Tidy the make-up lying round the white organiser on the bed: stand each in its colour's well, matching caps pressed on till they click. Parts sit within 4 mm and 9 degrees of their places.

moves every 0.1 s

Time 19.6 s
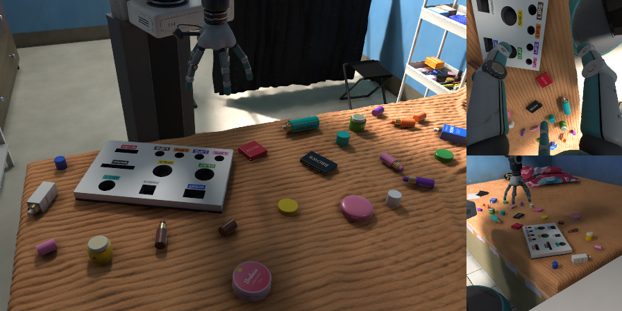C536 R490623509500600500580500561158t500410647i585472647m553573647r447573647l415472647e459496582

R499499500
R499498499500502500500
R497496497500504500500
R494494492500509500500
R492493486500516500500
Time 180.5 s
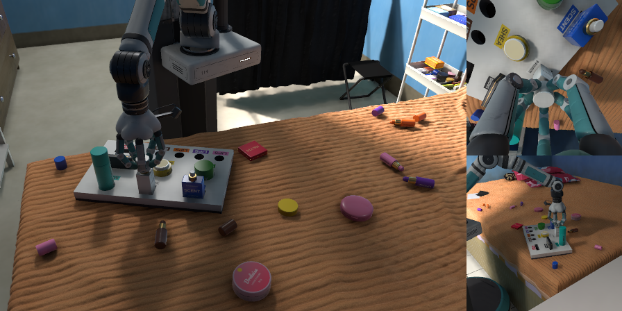C536 R444658457500600495457496410027t500478645i519494644m512517645r487517645l479493645e461553552

R500507501t499526483i464510472r525472472l540511466
hold
hold
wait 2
R500504501
R500509501
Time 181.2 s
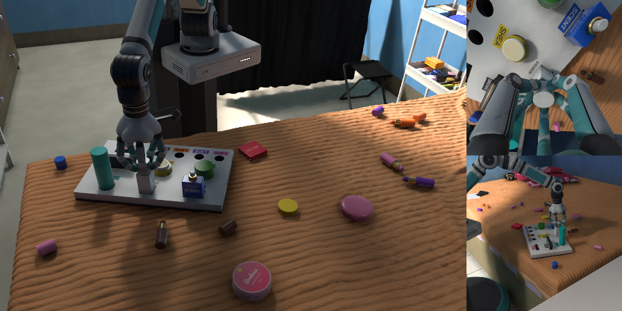C536 R444660457500600495457496410027t500478645i519493644m512517645r487518645l479493645e460554551

R501512501
R501515501t500527482i464512471m477469470r523469471l538512470
R500515501
R500514501
R500508501
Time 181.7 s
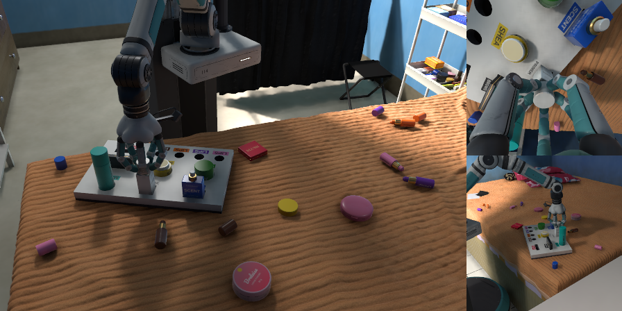C536 R444660457500600494457495410027t500479644i519494644m513517644r487518644l479494644e460554551

R500501501
R500495501
R500489501
R500489501
hold
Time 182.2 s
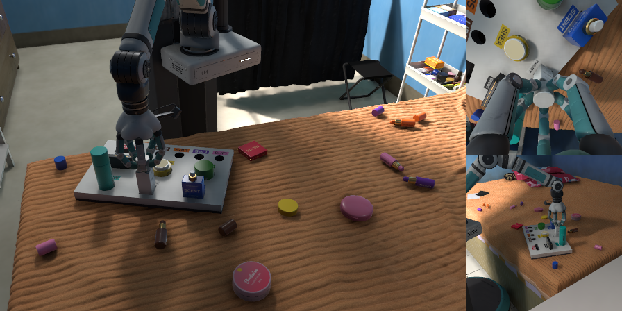C536 R444657457500600495457496410027t500479644i519494644m513517645r487518645l479494645e461553552

hold
R500501501
R500504501
R500505501
R500504501
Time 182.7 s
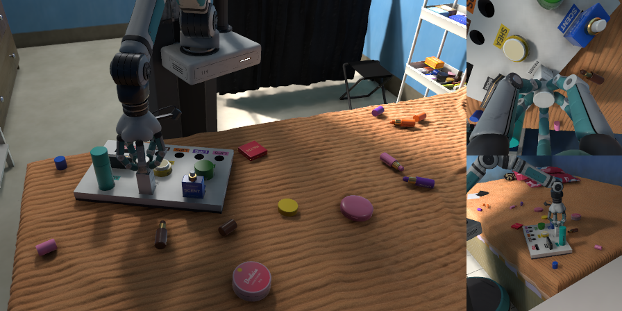C536 R444659457500600495457496410027t500479644i519494644m513517645r487518645l479494645e460553551

R500502501
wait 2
Rt500514493i480507488m487482488r513483488l522506488
Rt500499500i499500500m500499500r500499500l501500500
Ri501500500m500501500r500501500l499500500
hold
Rt500500499i500500499m500500499r500500499
Rm500500499l500500499
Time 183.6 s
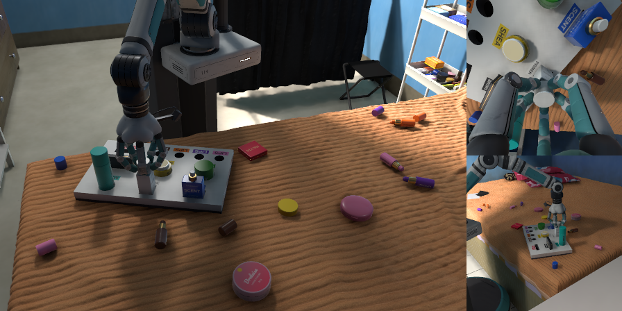C536 R444660457500600495457496410033t500476645i522493645m514519645r486520645l476493645e460554551

Rt500497500i502499500m501502500r498502500l498499500
Rt500497500i502499500m501502500r498502500l497499500
Ri502499500m501502500r498502500
Rt500500499i501500500r499501500l499500500
Rt500499501i503499501m501502501r499501501l499499501
Rt500498501i504499501m502503501r499502501l498499501
Rt500497502r499502501l498498501
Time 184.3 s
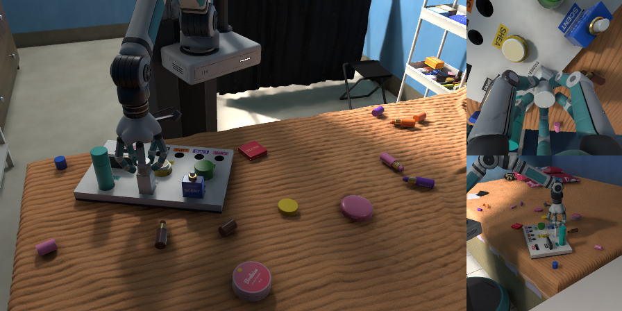C536 R444660457500600495457496410041t500472645i526491645m517523646r483523646l473492646e460554551

Ri503499501r499502501l498499501
Rt500498501r499502501
R501496501t500495501i505499501m503504501r497504501l496498501
R501490501t500492500i508498500m505506500r496506500l493497500
R501483501t500490500i510497500m506509500r494509500l490497500
R501478500m505507500
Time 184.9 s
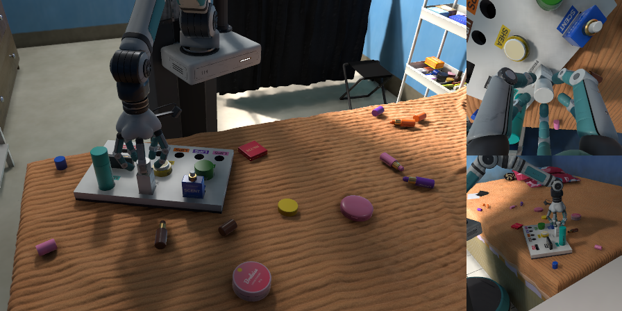C536 R445656457500600495457496410056t500463647i534489646m521529646r479529647l466489647e461552552

R509478496500497500500
R522483490501493500500
R536490485501490500500
R547497483501487500500
R554502483500485500500
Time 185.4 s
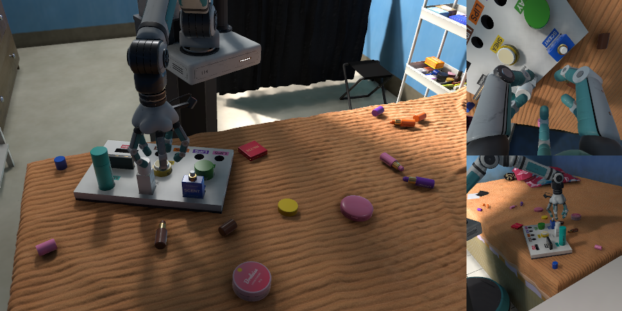C536 R459649451500600497471497404066t500459647i539488646m524533646r476533647l461488647e466555549

R557505484500485500500
R558507487501485500500
R558509490501485500500
R558511493500485500500
R558512495500485500500
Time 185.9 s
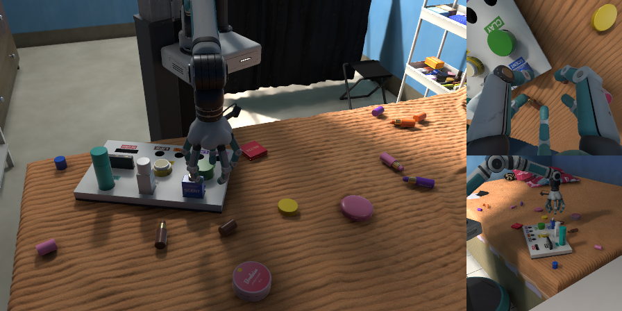C536 R491654444500600498499498400066t500459647i539488646m524533646r476533647l461488647e480563542

R558514498500485500500
R558515501500486500500
R557517504500486499500
R555519506501486499500
R550519507501488500500
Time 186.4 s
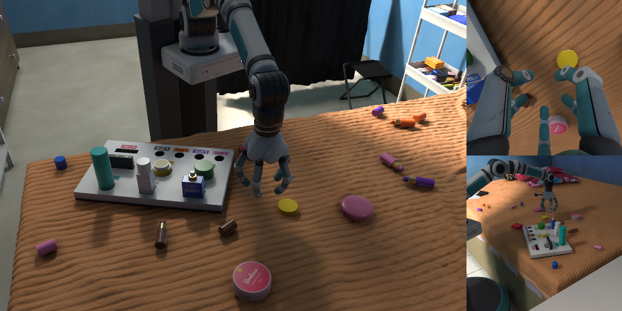C536 R523664444500600500527500404066t500459647i539488646m524533646r476533647l461488647e494573538

R542519508500490500500
R529516507500492500500
R516512504
R507508502500498499500
hold
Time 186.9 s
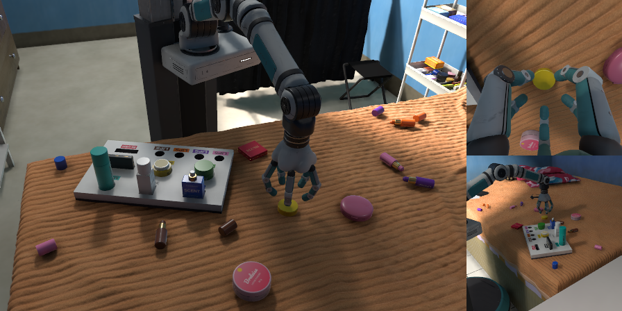C536 R538672447500600500539500408066t500459647i539488646m524533646r476533647l461488647e501580537

hold
hold
hold
hold
R498499500
hold
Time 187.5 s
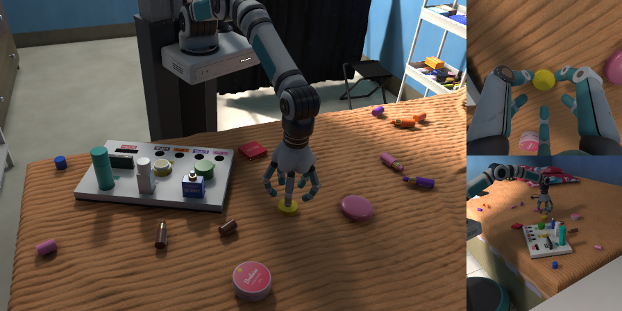C536 R537672446500600500539500408066t500459647i539488646m524533646r476533647l461488647e501580537

hold
hold
R500503501499501500500
R500509501499502500500
R500516501500503500500
R499520501500503500500
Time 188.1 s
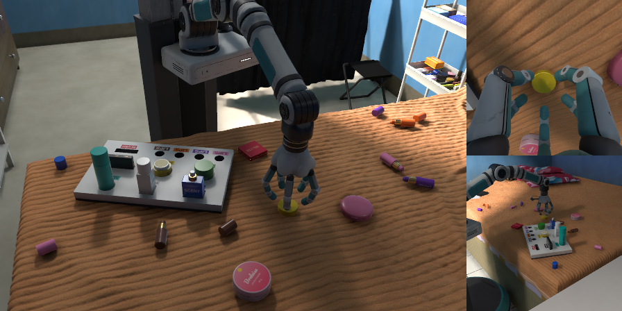C536 R537676447500600500536500407066t500459647i539488646m524533646r476533647l461488647e501581537

R499518501
R499514501
R500511501
R500507500
R500503500
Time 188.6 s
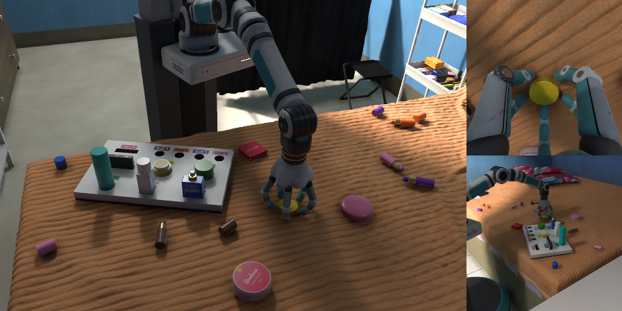C536 R537684447500600500535500406066t500459647i539488646m524533646r476533647l461488647e502585535

hold
R499499501
hold
Rt500502500i499500500m499499500r501499500l502500500
Rt500505500i496501500m497496500r503496500l506502500
Rt500509500i492502500m495493500r505493500l509503500
Rt500505500i490503500m494492500r506492500l505502500
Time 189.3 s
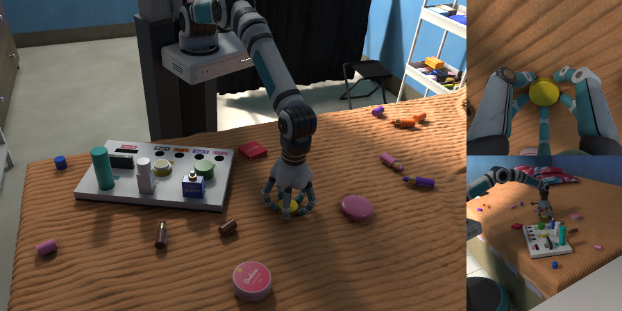C536 R537684447500600500535500406058t500464647i536488646m522530646r478530647l466489647e502585535

Rt500505500i496501500m497496500r503496500l506502500
Rt500504500i496502500m497496500r503496500
Rt500510496i488504495m492490495r508489494l514504494
Rt500519491i475509487m484478487r516478486l526508486
Rt500521489i471509484m482475483r518475483l530510483
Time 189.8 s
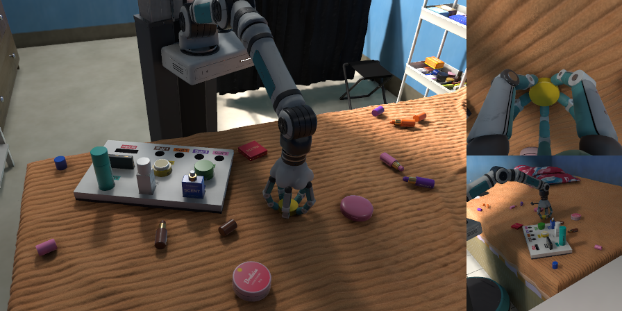C536 R537684447500600500535500406046t500469646i530491646m518525646r482526646l471490646e502585535

R500494501t500519491i474508486m484478486r515478486l526509486
R500488501t500518491i475507487m485479487r514479487l525509487
R499479500l524509487
R499474500t500517492r514479488
R499475501
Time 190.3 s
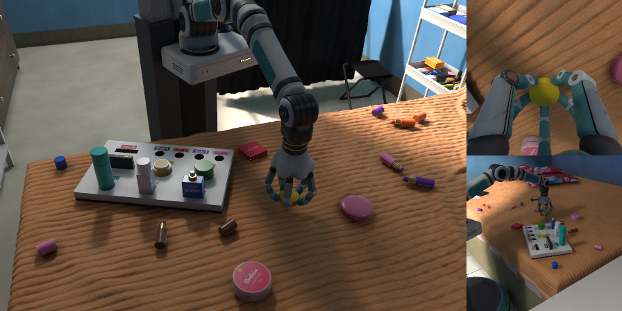C536 R537675447500600499535499406046t500469646i530491646m518525646r482525646l471490646e501581537

R500482501
R500490501
hold
hold
R498494502
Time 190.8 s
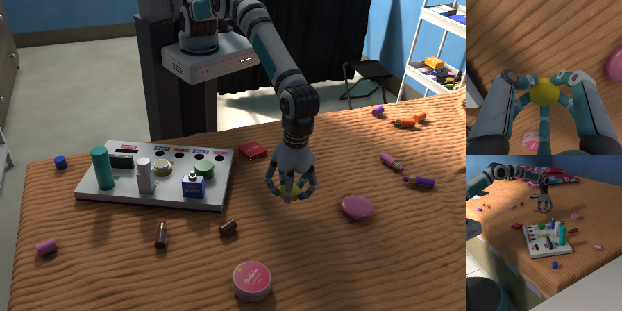C536 R537672447500600500535500406046t500469646i530491646m518525646r482525646l471490646e501579538

R497486504
R494475507500501500500
R489465511
R480457514500502500500
R472453516500504500500
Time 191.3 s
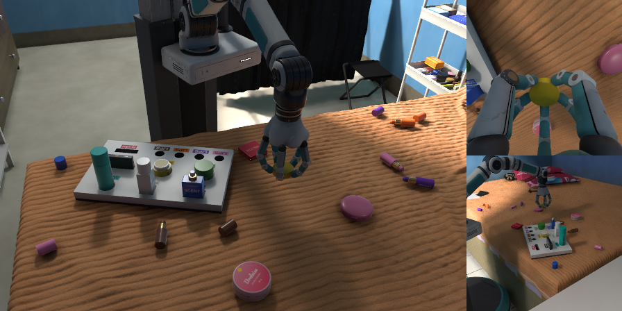C536 R531655452500600499532499405046t500469646i530491646m518525646r482525646l471491646e497567544

R464455516501506500500
R459459515501506500500
R453466514501507500500
R448472514501509501500
R445479514501510501500
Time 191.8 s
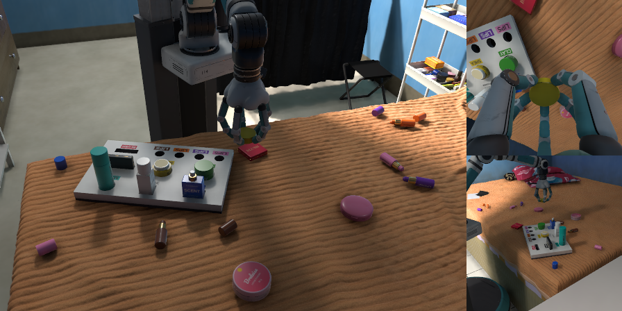C536 R506636460500600500518500402046t500469646i530491646m518525646r482525646l471491646e485550556

R444485514500510500500
R442492514500511500500t500518491m486479487l524510487
R442499515501512500500
R443507515501512501500
R444515514500511501500
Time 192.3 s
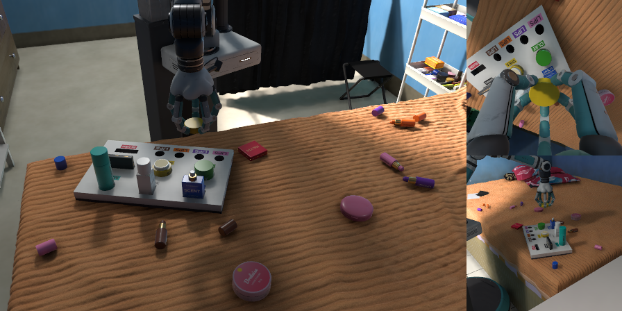C536 R474636468500600500497500400046t500469646i530491646m518525646r483526646l471491646e473543564

R448524515500511500500m485478486r514478487l525510486
R453532515501511500500
R461540514501509501500t500519491i474507486r514477487
R470545513500506501500
R482544511500504500500
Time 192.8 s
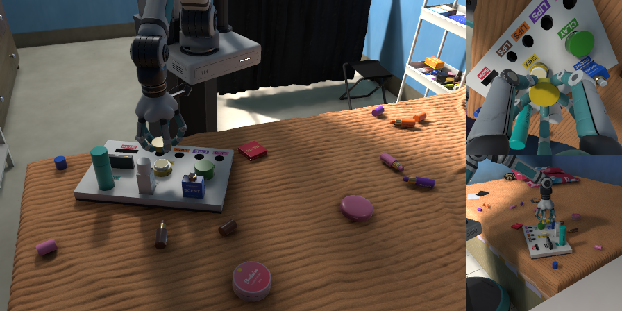C536 R453657475501600501481501402046t500469646i530490645m518525646r483526646l471491646e465544563

R491538509500503500500
R496527506
R499515504
R500506503
hold
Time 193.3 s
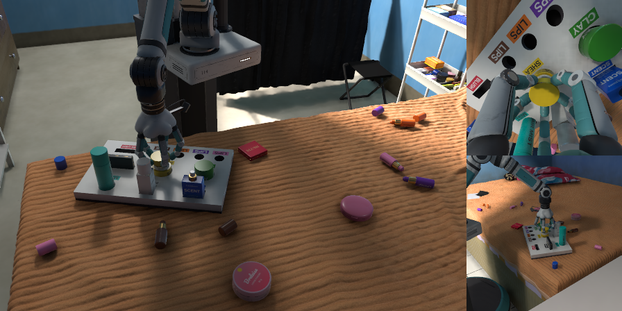C536 R451668477501600501479502402046t500469646i530490645m518525646r483526646l471491646e463547559

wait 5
R501499501
hold
hold
hold
R499504501499500500500
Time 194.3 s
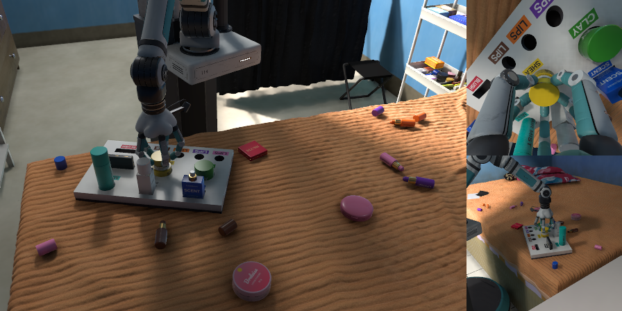C536 R451668477501600501479502402046t500469646i530490645m518525646r483526646l471491646e463547559

R499509501
R499511501
R499510500r513477488
R500506501
hold
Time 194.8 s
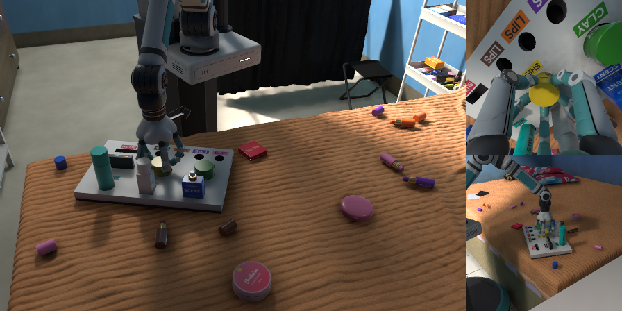C536 R451673477501600501479501402046t500469646i530490645m518525646r482526646l471491646e463548557

hold
R500504500
R500508500
R500512501
R500515501500500500500i474508486m484479486r516477485l527509485
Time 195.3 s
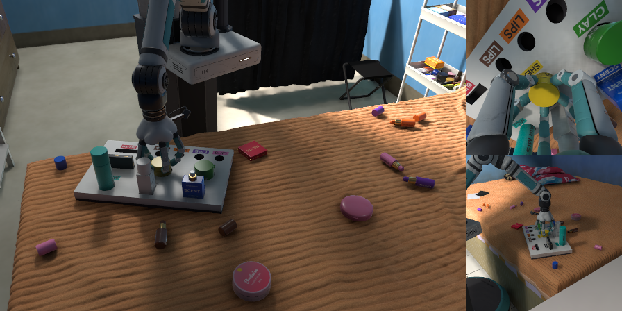C536 R451673477500600500479500402045t500469646i529490645m518524645r482525645l471490646e463548556

R500515501
R500513501t500521490i472509485m483477485r517476485l529510484
R500507501t500523488i470510483m482475483r518474483l531511482
R500500501t500524488i469510482m481474482r519473482l532511481
R500494501
R500488501
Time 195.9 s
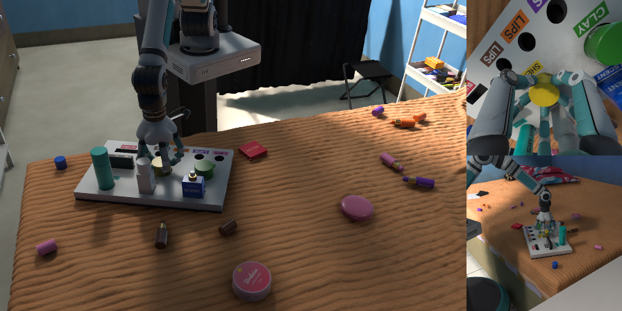C536 R451673477500600501479501402045t500469646i530490645m518524645r483525645l472490646e463548557

R500489501
hold
hold
R500501500
R500504501
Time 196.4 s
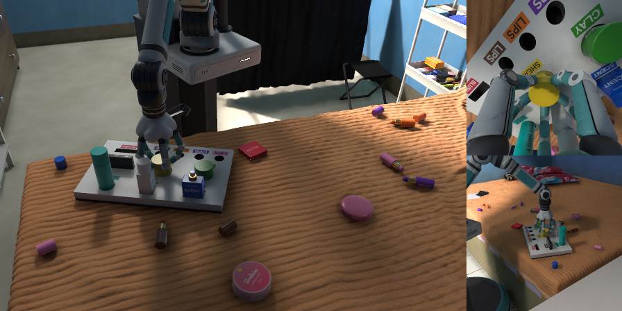C536 R451671477500600501479501402045t500469646i530490645m518524645r483525645l472490646e463547558

R500506501
R499506501t500523488m481475482r518474482l531511481
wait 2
Rt500518492i476508488m485480488r514479488l525508487
Rt500506498i491503497m495493497r505492497l509503497
Rt500499500i500500501m500500501r500500501l500500501
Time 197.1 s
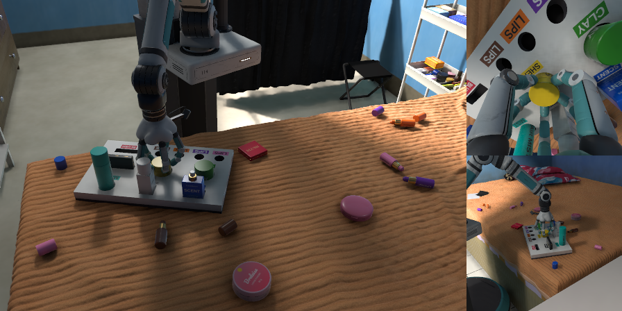C536 R451673477500600501479501402047t500469646i530490646m519525646r482526646l471490646e463548557

R500500501i501500500m500500499r500501500l499500500
Rm500500499
Rt500500499i500500499m500500499r500500499l499500499
Rt500497499i502499499m501502499r498502499l498499499
Rt500494500i505498500m503504500r496504500l493498500
Rt500494501i506498501m503506501r495505501
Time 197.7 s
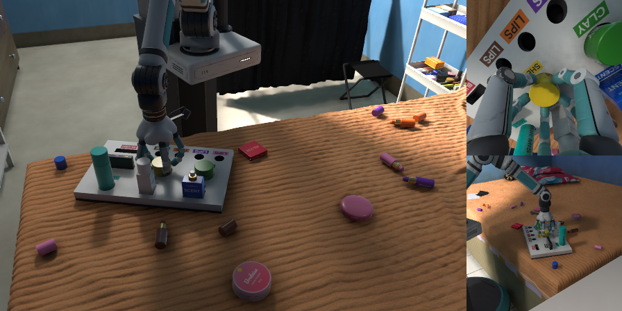C536 R451673477500600501479501402054t500465645i534489645m521528645r480528645l468489646e463548557

Rm503504501
R500498500i502499501m501502501r498502501
R500492500
R500485501
R499475500
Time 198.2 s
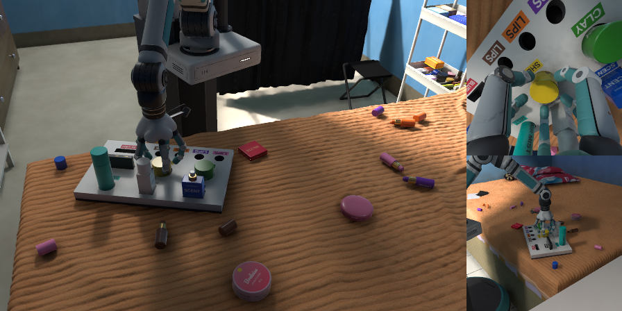C536 R451670477500600500479501402063t500461646i538488647m523531646r477532647l463488646e463547558

R497466500
R490455501500502500500
R482449505500504500500
R473448509500506500500
R466450514500507500500
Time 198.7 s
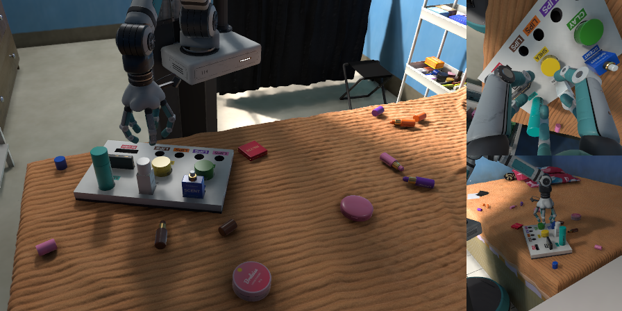C536 R444646479500600500474500404063t500461646i538488647m523531646r477532647l463488646e462540569

R459456519500509500500
R454463521500510500500
R450471523500511501500
R446479524501512501500
R444489523501512500500
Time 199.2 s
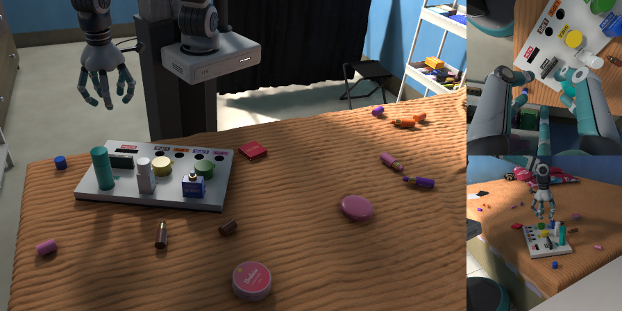C536 R418628490500600500455500411063t500461646i538488647m523531646r477532647l463488646e457536579

R443501520500512500500
R444515515500512501500
R446527509500510501500
R453538503500508501500
R460546497500506501500
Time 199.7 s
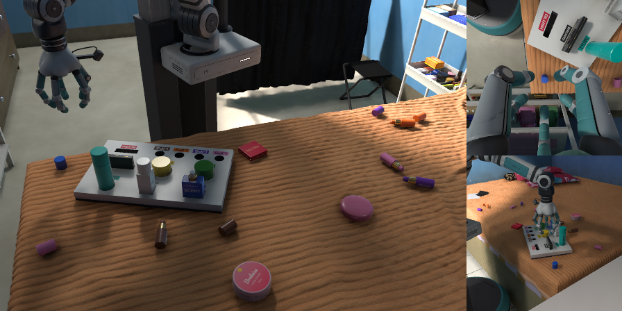C536 R388638497501600500438500421063t500461646i538488647m523531646r477532647l463488646e444542575

R468552493500504501500
R475554491500503501500
R483549491
R489542491
R494529494499500501500
